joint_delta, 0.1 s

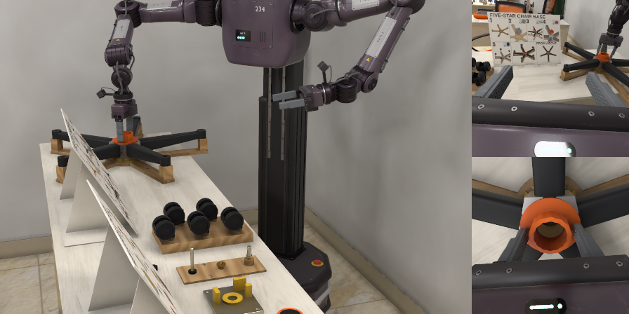R joints 84 69 -109 103 -67 -7 15, 417 -354 93, 0 0 -100, -96 -29 0, 68. L joints 6 108 -68 129 41 31 -116, 380 242 280, 61 -78 -15, -79 -61 -2, 110. Torso joints 757. Base. Camera 2106 1144 735, -81 -50 -31, -52 85 0

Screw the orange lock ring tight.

R508499489500503503256500 L500500500501500500500500 B500500500
